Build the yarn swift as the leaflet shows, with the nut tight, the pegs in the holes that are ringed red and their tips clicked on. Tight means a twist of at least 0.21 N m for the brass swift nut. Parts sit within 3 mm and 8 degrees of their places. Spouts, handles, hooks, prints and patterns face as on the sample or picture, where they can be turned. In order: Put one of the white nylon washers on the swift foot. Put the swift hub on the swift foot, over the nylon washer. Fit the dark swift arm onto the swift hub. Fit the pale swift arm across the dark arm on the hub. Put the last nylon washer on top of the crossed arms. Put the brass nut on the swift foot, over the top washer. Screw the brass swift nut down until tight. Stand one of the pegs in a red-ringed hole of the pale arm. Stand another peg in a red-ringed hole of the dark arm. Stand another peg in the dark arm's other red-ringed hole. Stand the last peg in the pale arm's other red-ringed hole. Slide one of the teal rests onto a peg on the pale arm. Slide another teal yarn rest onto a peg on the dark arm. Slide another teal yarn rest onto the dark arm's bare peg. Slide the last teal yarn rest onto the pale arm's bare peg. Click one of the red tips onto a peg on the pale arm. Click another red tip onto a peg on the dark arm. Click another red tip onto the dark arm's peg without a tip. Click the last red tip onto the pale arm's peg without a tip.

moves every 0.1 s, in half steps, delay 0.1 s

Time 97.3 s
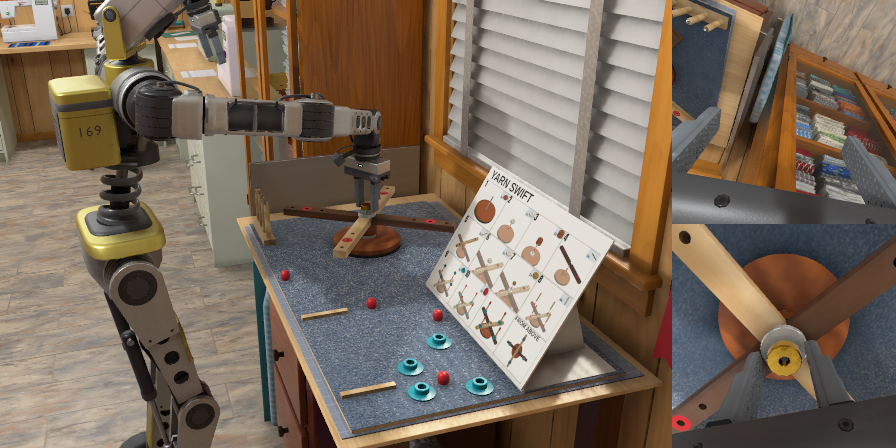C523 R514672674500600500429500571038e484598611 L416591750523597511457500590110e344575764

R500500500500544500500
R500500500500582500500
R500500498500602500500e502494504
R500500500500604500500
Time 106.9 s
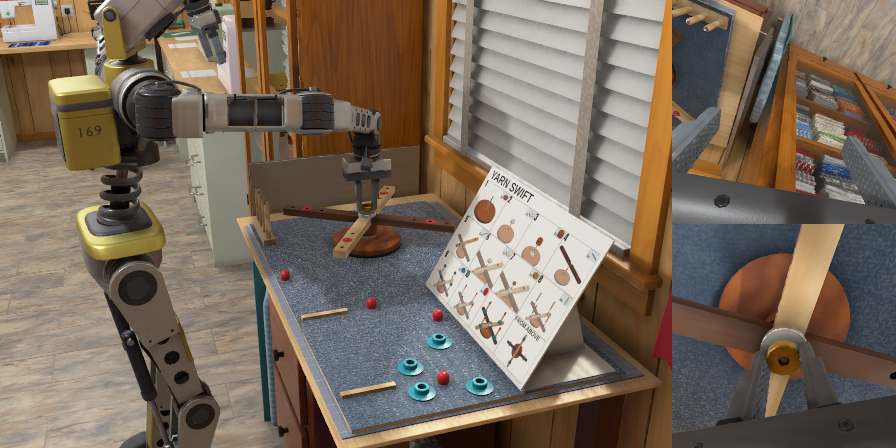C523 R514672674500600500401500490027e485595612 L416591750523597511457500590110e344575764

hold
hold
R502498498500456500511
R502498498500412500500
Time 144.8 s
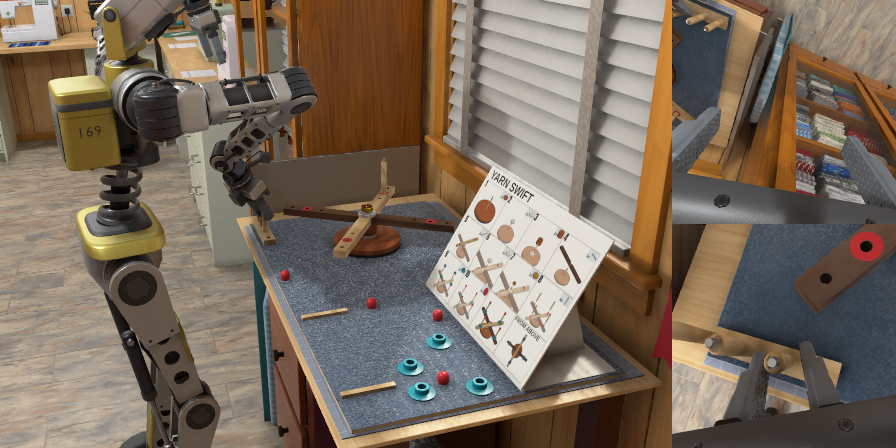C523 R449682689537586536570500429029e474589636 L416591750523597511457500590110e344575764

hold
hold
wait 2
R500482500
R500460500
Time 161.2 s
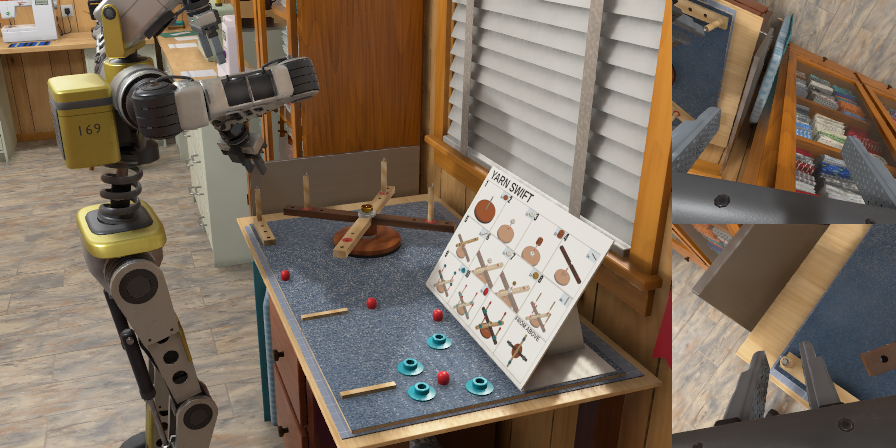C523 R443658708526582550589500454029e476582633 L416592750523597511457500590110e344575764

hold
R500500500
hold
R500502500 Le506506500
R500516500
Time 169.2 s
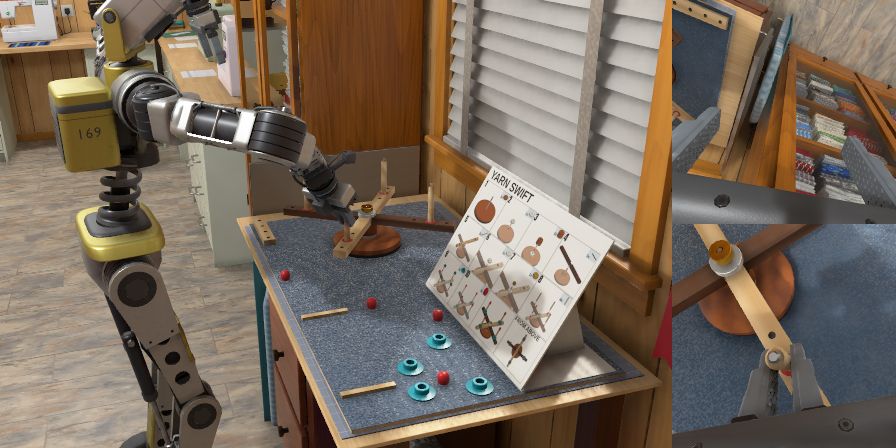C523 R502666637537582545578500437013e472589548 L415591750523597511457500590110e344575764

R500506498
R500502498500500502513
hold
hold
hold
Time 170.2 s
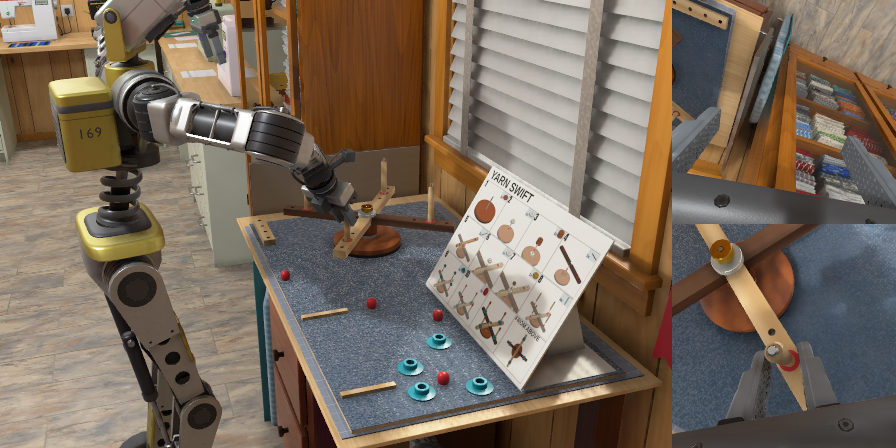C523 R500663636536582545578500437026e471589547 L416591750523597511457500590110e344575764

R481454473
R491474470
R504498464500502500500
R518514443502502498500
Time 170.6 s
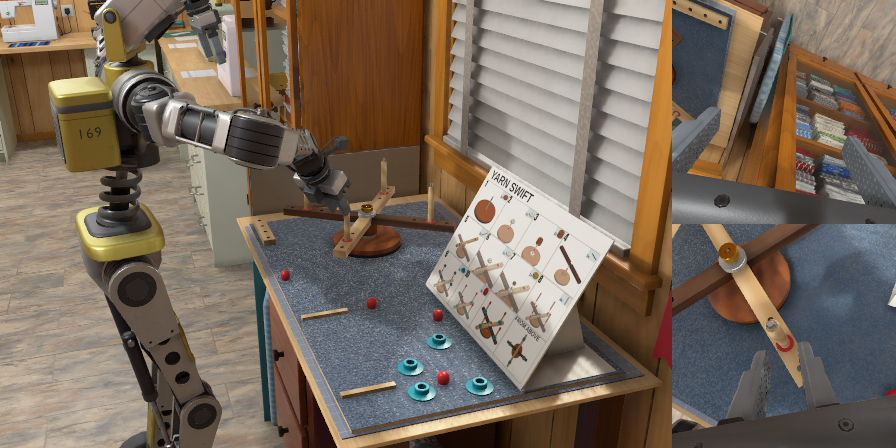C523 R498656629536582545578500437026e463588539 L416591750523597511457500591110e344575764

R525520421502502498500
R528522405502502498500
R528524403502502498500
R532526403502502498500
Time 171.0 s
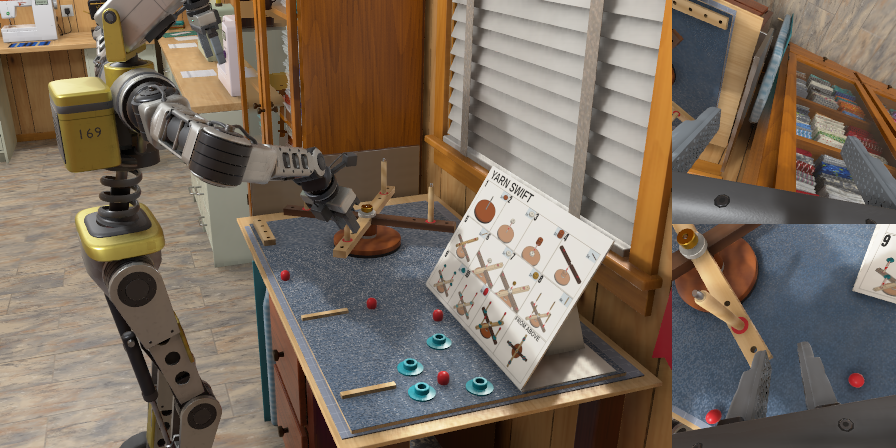C523 R503660612538580545576500435026e450591529 L416591750523597511457500591110e344575764

R538524404502502498500
R544524408502504496500
R550524410502504496503
R554524414502502498500
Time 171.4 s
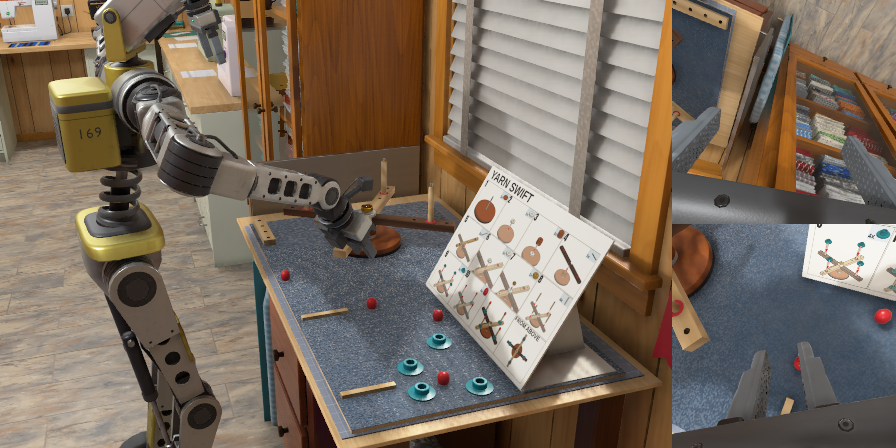C523 R511665591541579546575500434026e439592524 L416591750523597511457500590110e344575764

R561524417502502498505
R567524423502502498500
R571524427502502498500
R573524431502502498500
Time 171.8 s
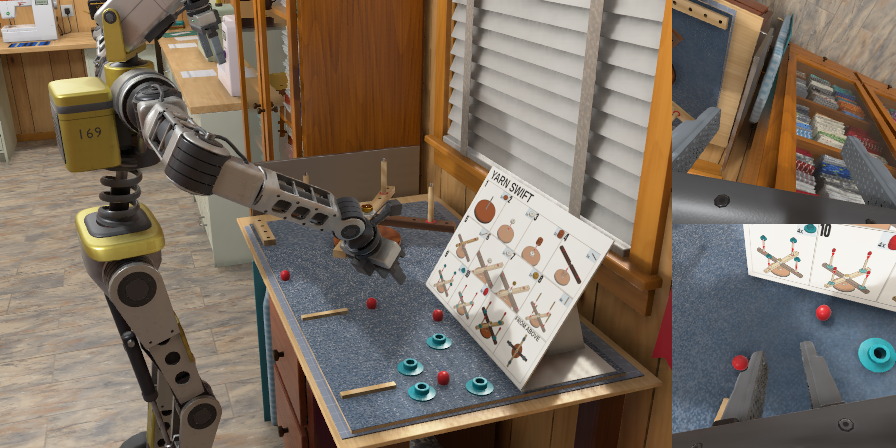C523 R525671573543577547573500432031e442592525 L416591750523597511457500590110e344575764

R575524433502502496504
R571524435502502496500
R562526443e556524542
R543532464502502498500
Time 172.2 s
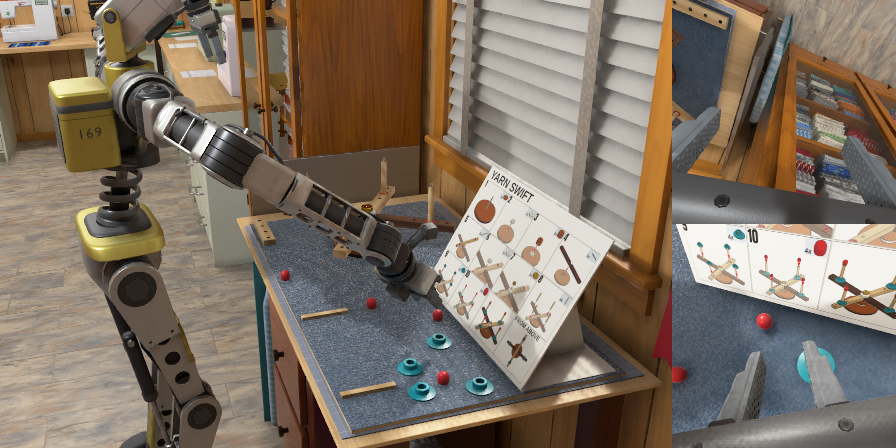C523 R540676559544576547573500431035e455592532 L416591750523597511457500590110e344575764

R521536481
R510522492500502498500
hold
hold
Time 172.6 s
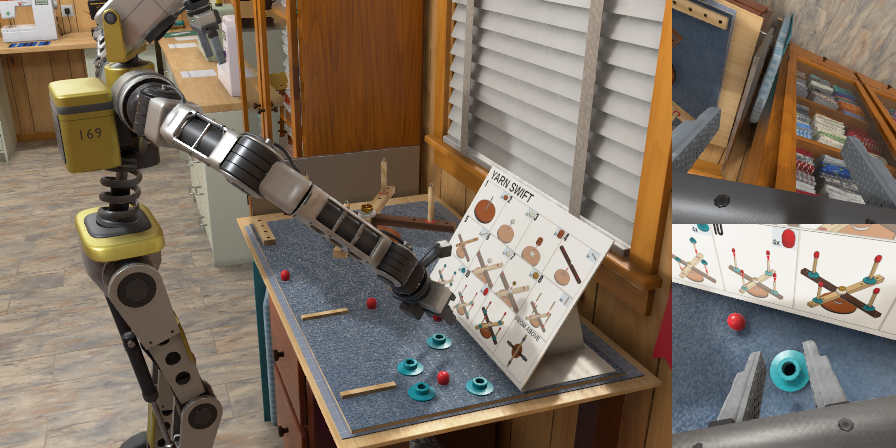C523 R545682556545575548572500431035e462598538 L416591750523597511457500590110e344576764

hold
R498516502
R498532504
R498538504
R500536500
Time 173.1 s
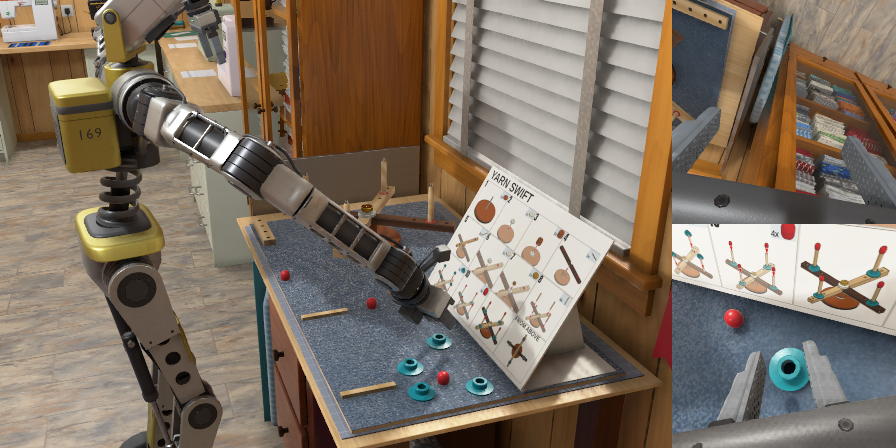C523 R544685556545575548572500431035e463600539 L416591750523597511457500590110e344576764

R500532502
R500528500
R500518500
hold
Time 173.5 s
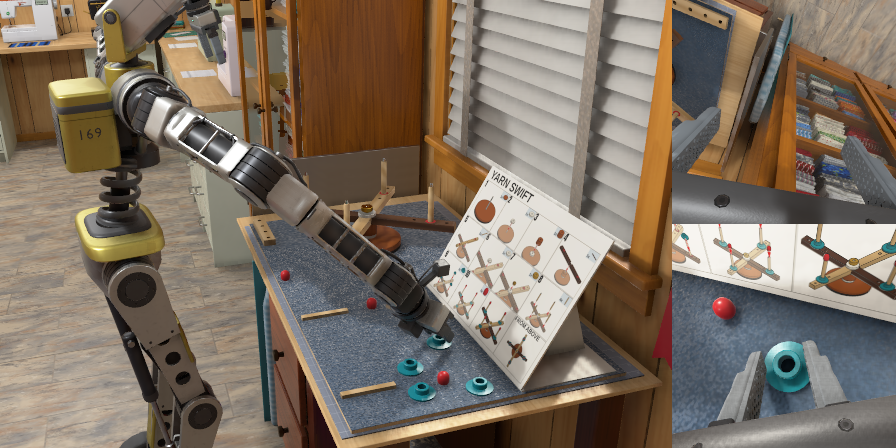C523 R544692556546575548572500431035e465605542 L416591750523597511457500590110e344576764

hold
R500498498498500500465
hold
R500500500500500500500
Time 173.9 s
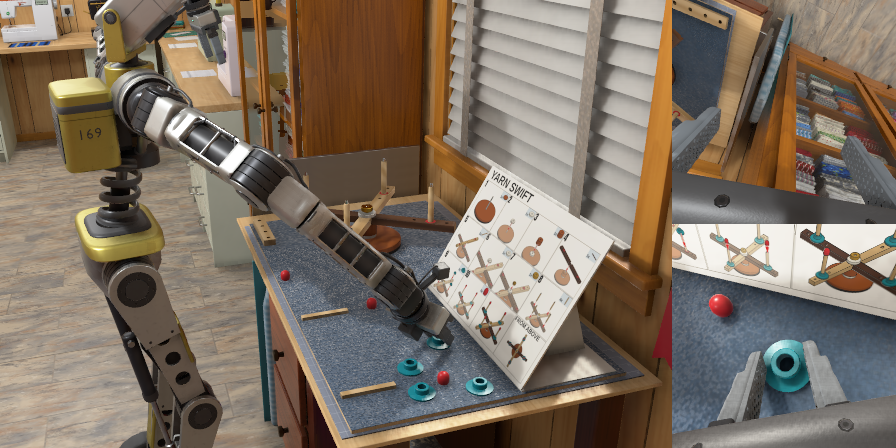C523 R544693556546575547572500431030e465606543 L416591750523597511457500590110e344576764

hold
hold
hold
R500478502
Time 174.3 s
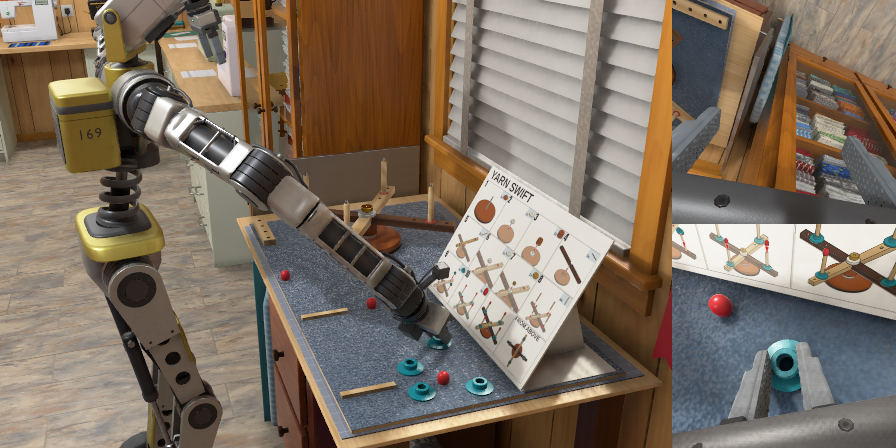C523 R544693556546575547572500431023e465606542 L416591750523597511457500590110e344576764

R498456508
R495438526
R492432550
R487444575
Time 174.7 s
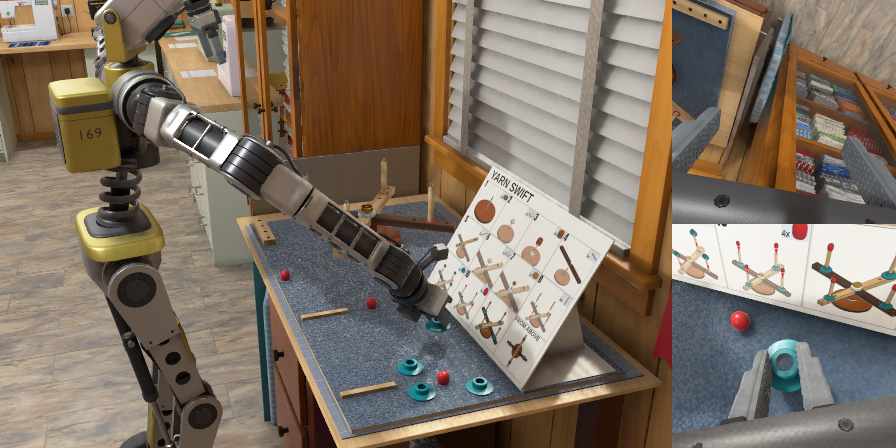C523 R544683560546575547572500431023e462599538 L416591750523597511457500590110e344576764

R484462593
R484472601
R484474601e504488504
R484474601e508494508
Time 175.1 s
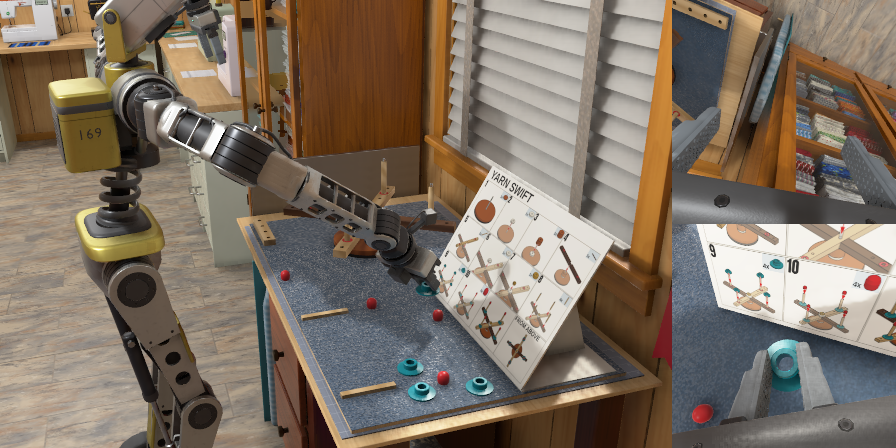C523 R541674580546575547572500431023e459593535 L416591750523597511457500590110e344576764

R484474601e514494511
R484476601e519494517
R484474601e527492523
R484474601e529496527 Le498500500
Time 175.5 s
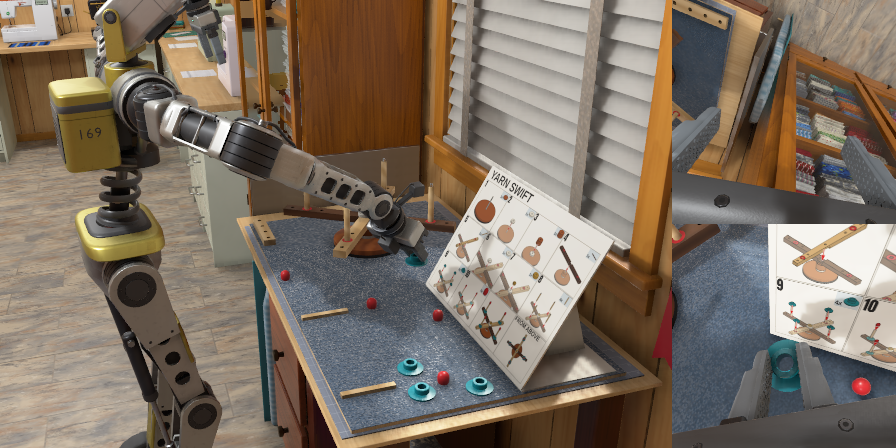C523 R537669602546575547572500431023e462591537 L416592750523597511457500590110e344575764

R484474599
R484476599
R484474601
R484476601
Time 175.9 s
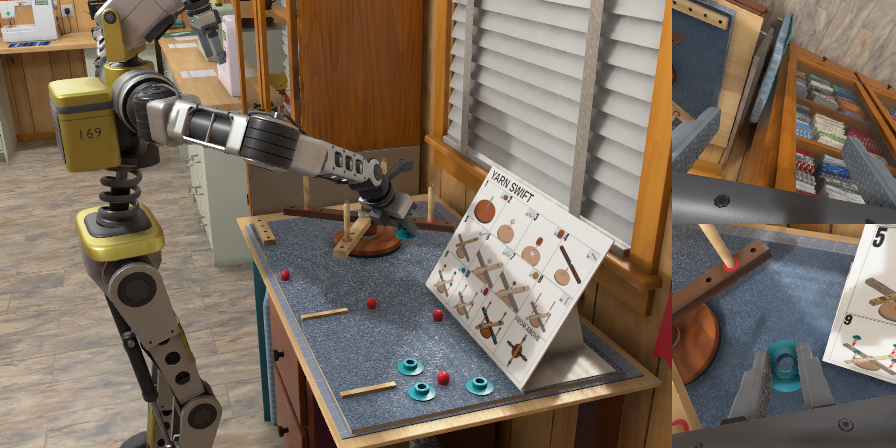C523 R534663624545575547572500431023e469590544 L416591750523597511457500590110e344575764

R484476601
R484474601e539496560
R484474599e537492566
R484474599e535492573
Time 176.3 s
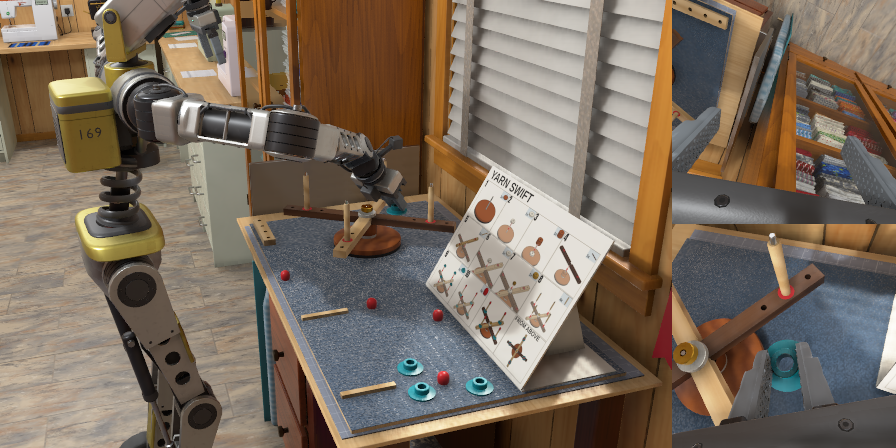C523 R530658646546575547572500431023e477591556 L416591750523597511457500590110e344575764

R484474601
R484474601
R484474601
R484474601e518490587
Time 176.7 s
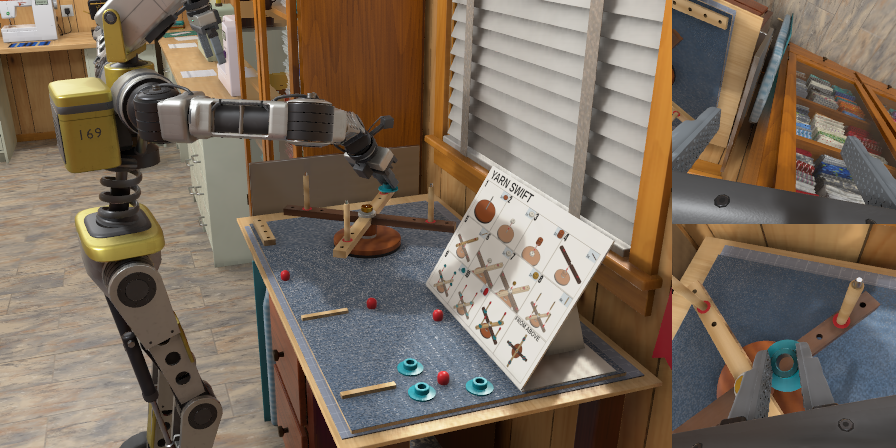C523 R527652668546575547572500431023e484589573 L416591750523597511457500590110e344575764

R482474601e512486588
R484474599e506488588
R484474599
R486476593
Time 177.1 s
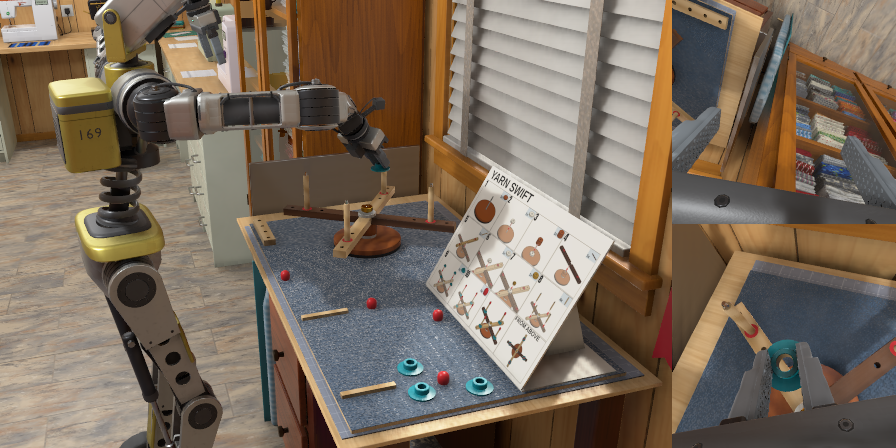C523 R523646690545576547572500431023e487587592 L416592750523597511457500590110e344575764

R485482581
R490498554
R495510528
R500512510
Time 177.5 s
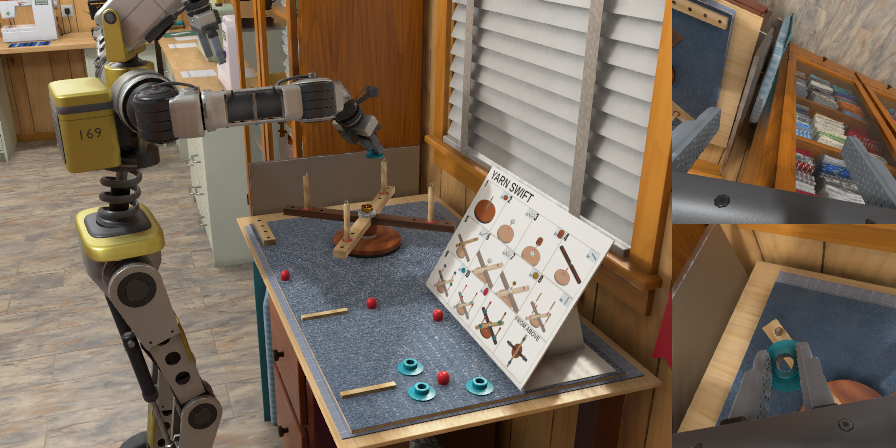C523 R521644705546576547572500431023e486587608 L416592750523597511457500590110e344575764

hold
hold
hold
R508500510
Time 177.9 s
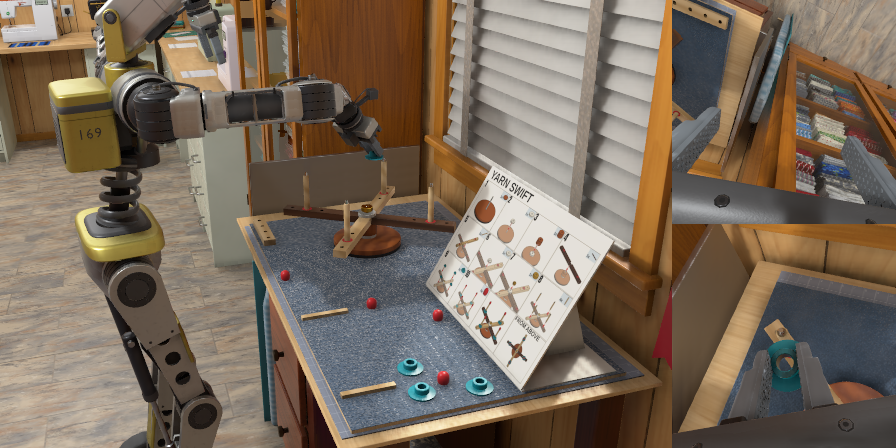C523 R521645706546575547572500431023e485589610 L416591750523597511457500590110e344575764

R519502521
R523504527
R523504527
R521508523
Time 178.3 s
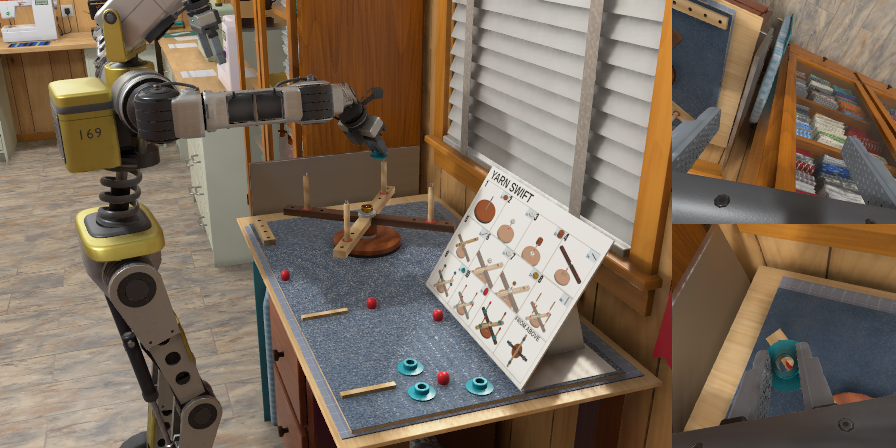C523 R525646710545576547572500431023e484590614 L416592750523597511457500590110e344575764

R515512517
R508518510
R502522502
R500524500
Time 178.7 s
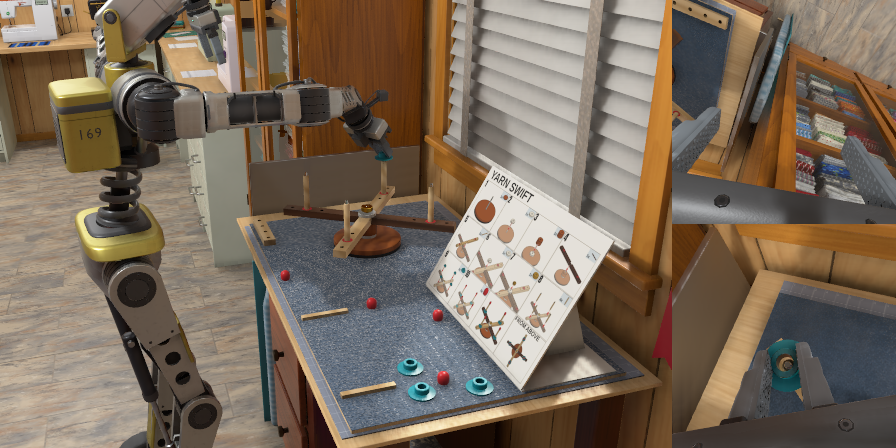C523 R527649713546575547572500431023e482592619 L416591750523597511457500590110e344575764

R500522500
R500514500
hold
hold
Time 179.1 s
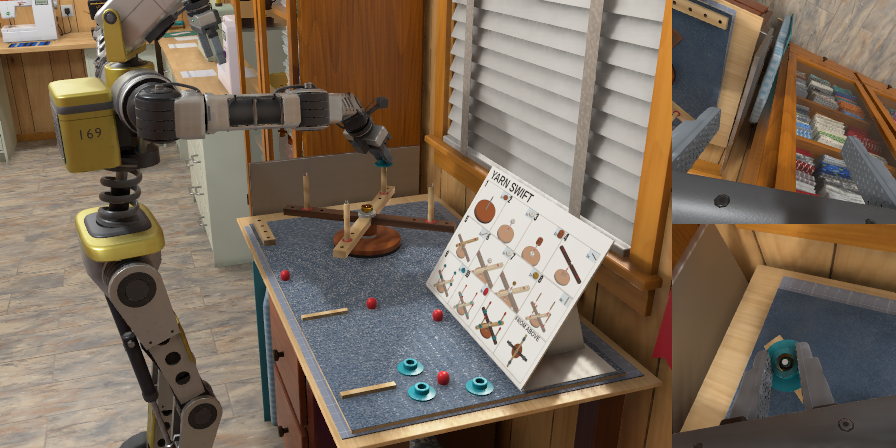C523 R527653713546575547572500431023e482595620 L416591750523597511457500590110e344575764

R500520500
R500540500
R500556500
R500562498
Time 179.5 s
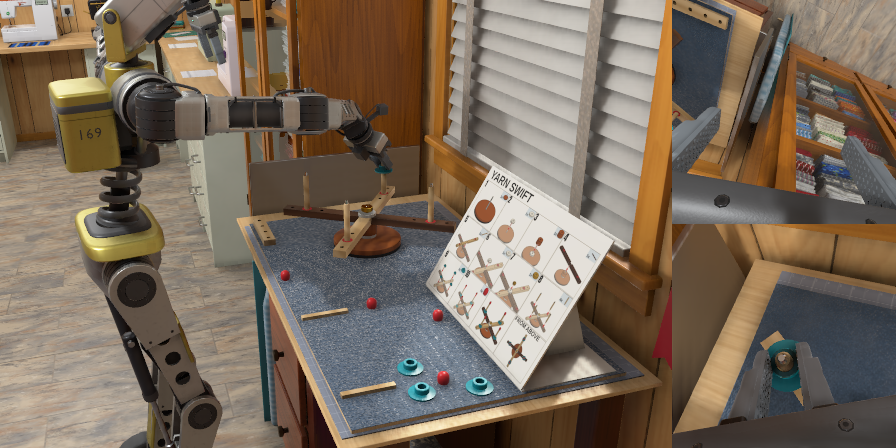C523 R527659713546575547572500431023e482597621 L416591750523597511457500590110e344575764

R500558500e488526510
R500548500
R500538500
R500528498
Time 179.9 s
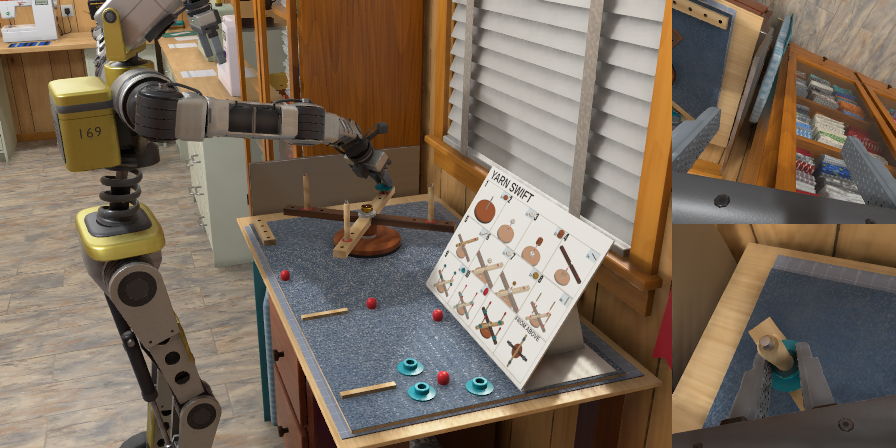C523 R527670713546575547572500431023e479603623 L416591750523597511457500591110e344575764

R500514500
R500504500
hold
hold
R500502500500500500513
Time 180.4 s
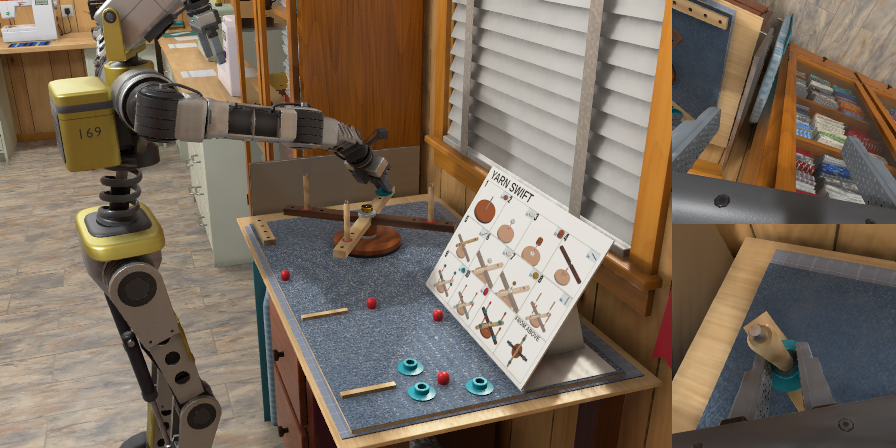C523 R527673713546575547572500431023e478606624 L416591750523597511457500590110e344575764

hold
hold
hold
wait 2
R488482489
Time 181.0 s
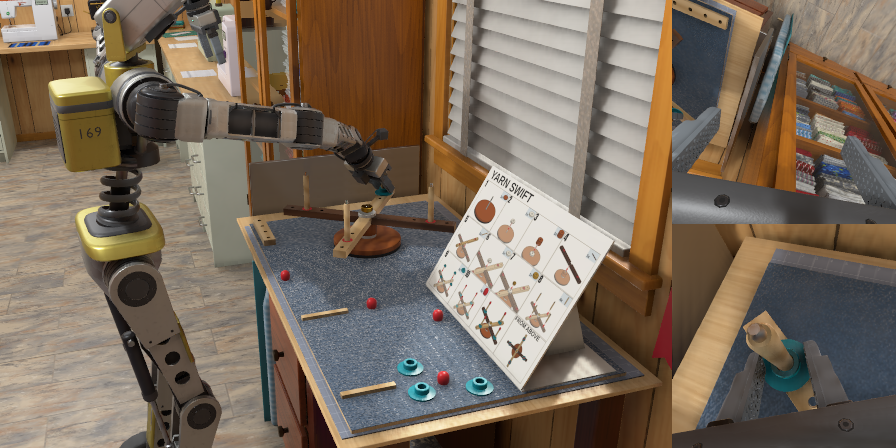C523 R527673713546575547572500431036e478606624 L416591750523597511457500590110e344575764

R477462477
R477454471
R477458471
R491476468
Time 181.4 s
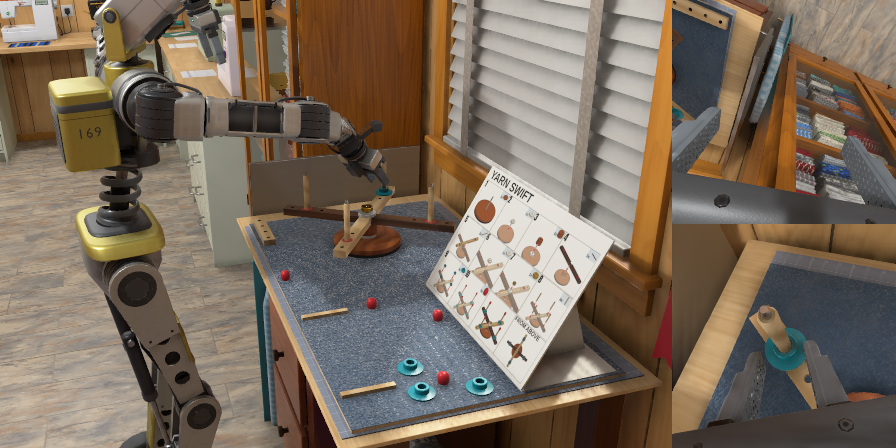C523 R523666708546575547572500431036e482601617 L416591750523597511457500591110e344575764

R508494462
R523504439498500502500
R532506415e515486429
R536508402
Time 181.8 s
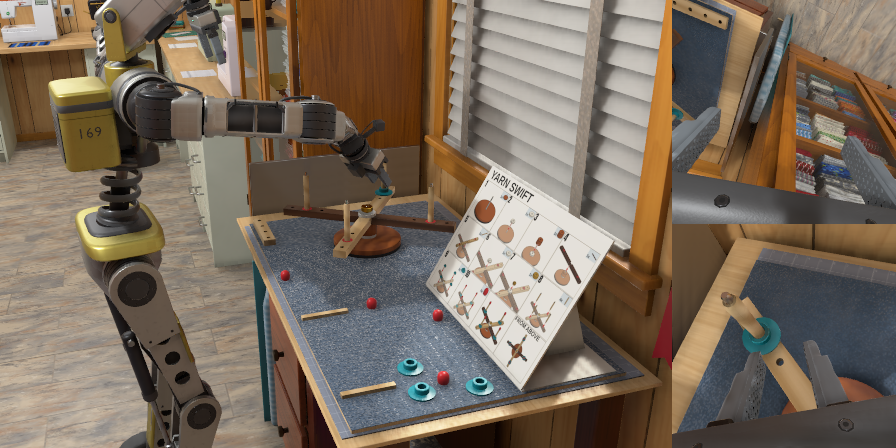C523 R525664697545576547572500431036e485598607 L416592750523597511457500590110e344575764

R536508400500500502500
R536508400498498502500
R538508400e497488426
R538508400498500502500e493484432
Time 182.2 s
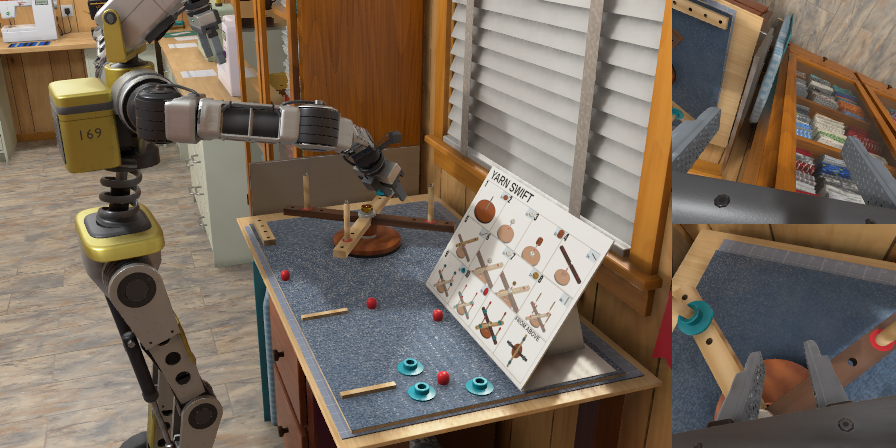C523 R533666675544576547573500431036e487596589 L416591750523597511457500591110e344575764

R536510398
R534510398498500502500
R534510398
R532506399
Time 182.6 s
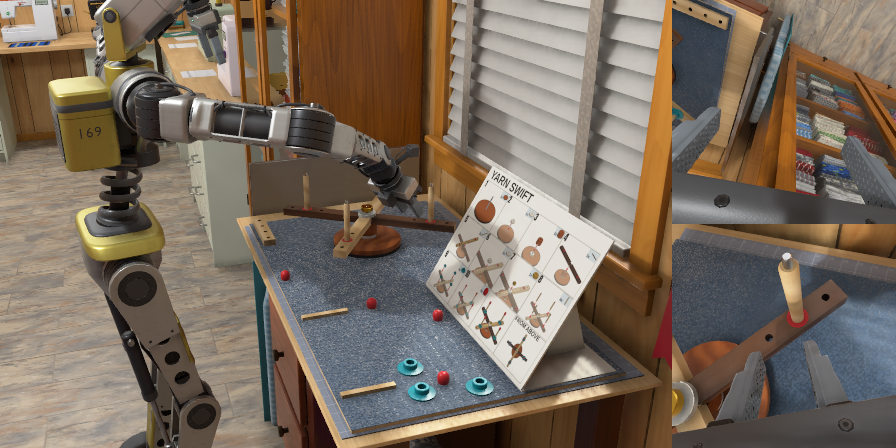C523 R541668653543578546573500431036e484594574 L416592750523597511457500591110e344575764

R526508395498500502500
R519510393
R516510395498498500500e472498443
R509510394498498500500e470500445
